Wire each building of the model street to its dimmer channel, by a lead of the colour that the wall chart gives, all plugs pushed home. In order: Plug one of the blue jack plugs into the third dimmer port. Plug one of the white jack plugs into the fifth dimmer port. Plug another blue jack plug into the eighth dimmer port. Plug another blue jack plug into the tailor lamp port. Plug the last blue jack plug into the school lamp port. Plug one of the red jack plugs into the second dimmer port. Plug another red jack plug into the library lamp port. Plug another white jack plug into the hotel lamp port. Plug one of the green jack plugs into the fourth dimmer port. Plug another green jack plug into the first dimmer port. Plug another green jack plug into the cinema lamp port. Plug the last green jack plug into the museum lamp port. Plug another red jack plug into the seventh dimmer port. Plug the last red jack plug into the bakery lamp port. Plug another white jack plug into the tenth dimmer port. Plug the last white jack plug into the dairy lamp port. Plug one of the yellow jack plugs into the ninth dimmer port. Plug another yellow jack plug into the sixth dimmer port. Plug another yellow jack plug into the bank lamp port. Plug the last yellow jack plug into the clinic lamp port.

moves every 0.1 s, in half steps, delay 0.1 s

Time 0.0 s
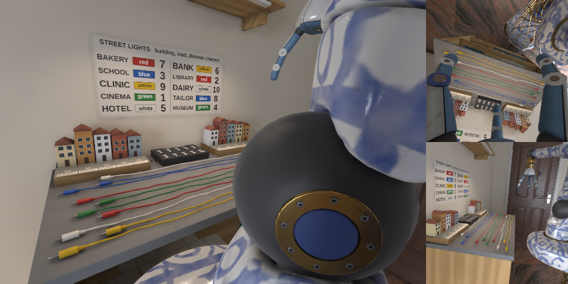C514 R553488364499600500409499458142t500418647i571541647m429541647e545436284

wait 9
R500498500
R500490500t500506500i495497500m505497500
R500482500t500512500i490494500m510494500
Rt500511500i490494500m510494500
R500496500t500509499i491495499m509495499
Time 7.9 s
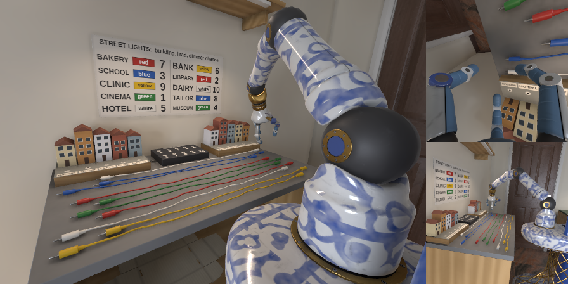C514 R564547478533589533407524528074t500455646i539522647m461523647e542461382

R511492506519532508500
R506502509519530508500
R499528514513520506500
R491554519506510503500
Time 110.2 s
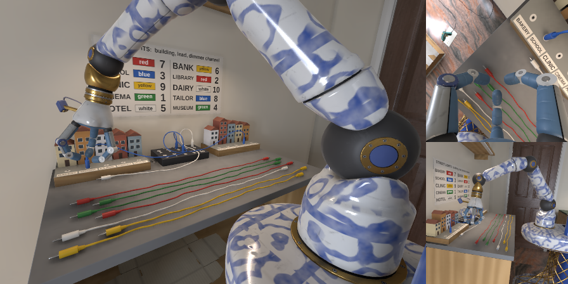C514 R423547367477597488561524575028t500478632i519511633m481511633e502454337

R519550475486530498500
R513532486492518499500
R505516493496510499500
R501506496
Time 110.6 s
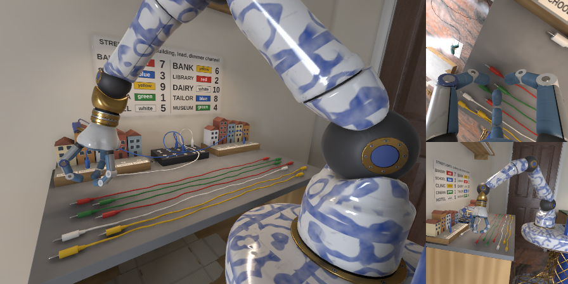C514 R427558361476596484578529556028t500478632i519511633m481511633e502454337

hold
R500500500
hold
hold
R495510495
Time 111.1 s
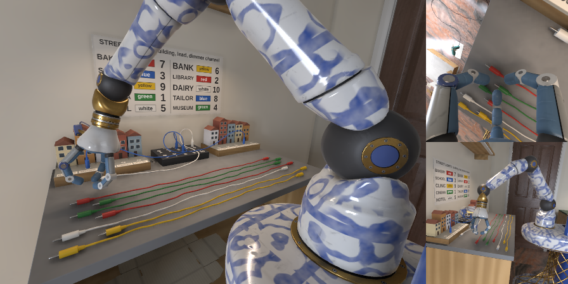C514 R427559360475596484579530554028t500478632i519511633m481511633e501454337

R489522492
R486532487
R486536487500500498500
R489534492
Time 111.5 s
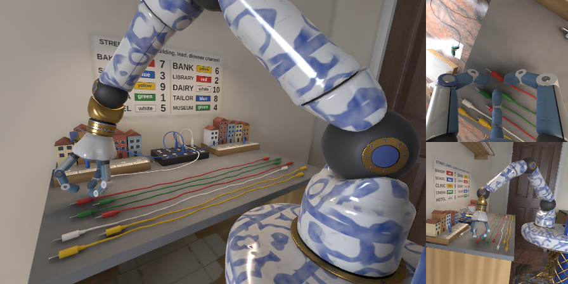C514 R424564358476596483579529554028t500478632i519511633m481511633e499457337

R495528495
R498518498
R500512500
hold
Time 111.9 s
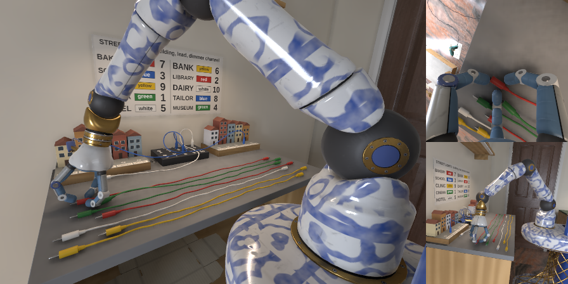C514 R423569357477596484579529554028t500478632i519511633m481510632e496460337

hold
R500504500
hold
Rm499502501
Rm499503501
Rt500503500i498499500m502501501
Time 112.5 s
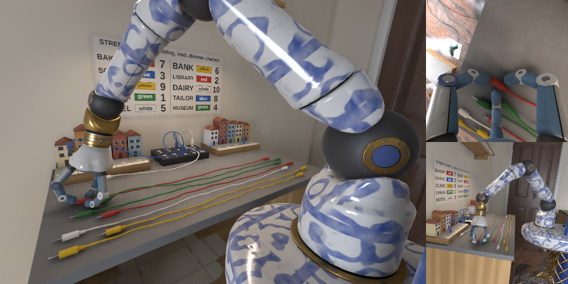C514 R423569358477596484579528554027t500478632i519511632m481509632e495460337

Rt500505500i496498500m504499501
hold
R500502502t500504500i496498500m504499500
Rt500498500i496498500m504499500
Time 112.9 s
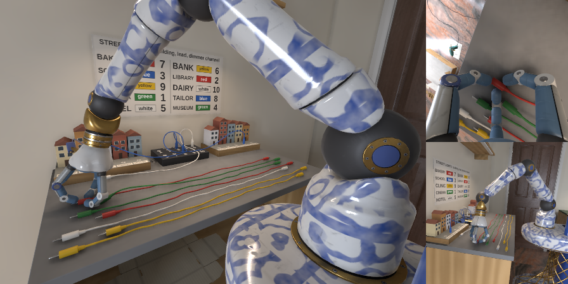C514 R423569357477596484579528554021t500482632i516509632m484508632e495460337

Ri496498500m504498500
Ri496498500m504498500
Ri496498500m500501500
Rt500504498i496498497m504499497
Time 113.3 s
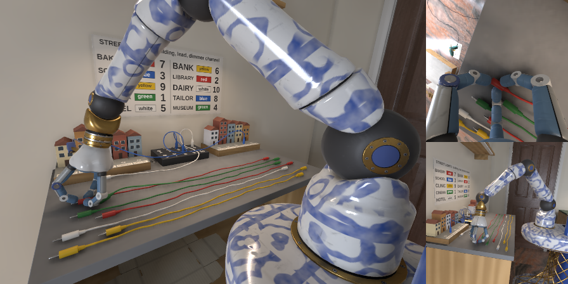C514 R423569358476596484579529554016t500480632i513507632m488506632e495460337

R500496500t500510495i489494491m512494491
R500486500t500514492i483491485m518491486
R504476503t500509495i487493489m515493489
R509468506
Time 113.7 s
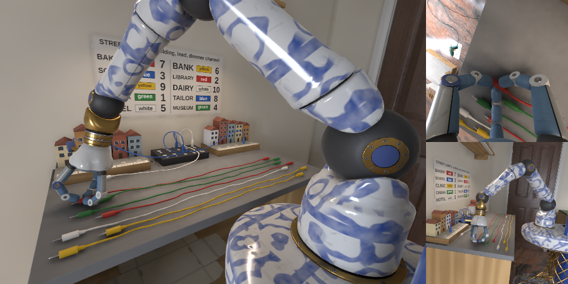C514 R423568358476596484579529554011t500484631i511505631m489505631e497459337

R517466509i487494490
R520470512498502500500
R516476513
R511484508500500500500
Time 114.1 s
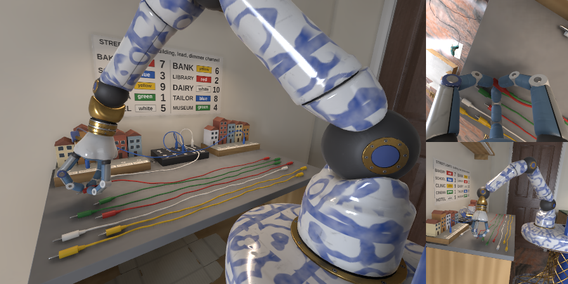C514 R426561360476596483579529553011t500484631i511505631m489505631e501455337

R506492503
hold
hold
Rt500505504i486495490
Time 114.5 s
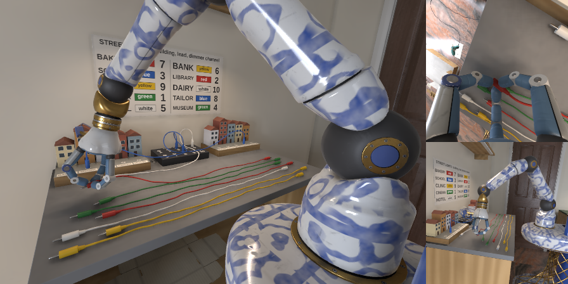C514 R427560361476596484579529554011t500484631i511505631m489505631e501455337

Rt500507507
Rm515494489
Rt500507502
Rt500506501
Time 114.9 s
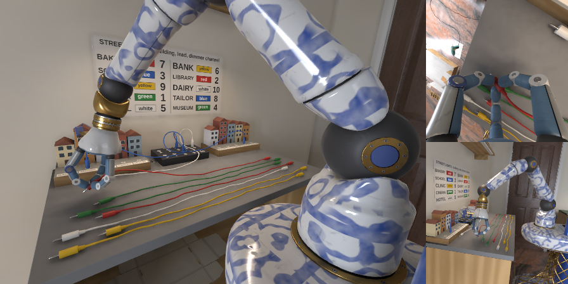C514 R427560361476596484579529554009t500487638i511505631m488504632e501455337

Rt500506500m516496489
hold
hold
hold
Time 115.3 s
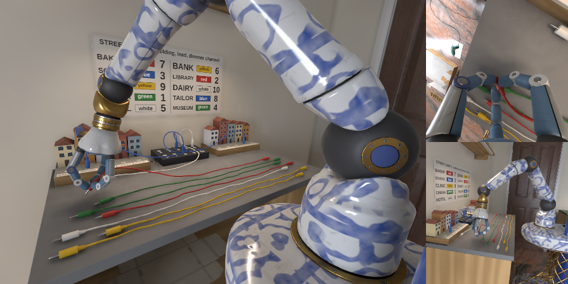C514 R427560361476596484579529554008t500489641i511505632m488505632e501455337

R502492511502494500500
R508480524506488503500
R515462543513478506500
R519446562519466508500
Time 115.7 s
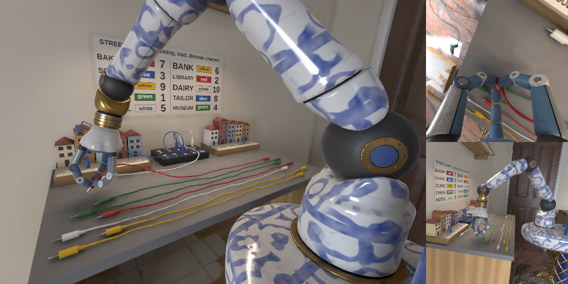C514 R428558363476596484577529558008t500489641i511505632m488505632e502454338

R522434579523456506500
R526432592527450507500
R529440597529446507500
R531450599531446506500
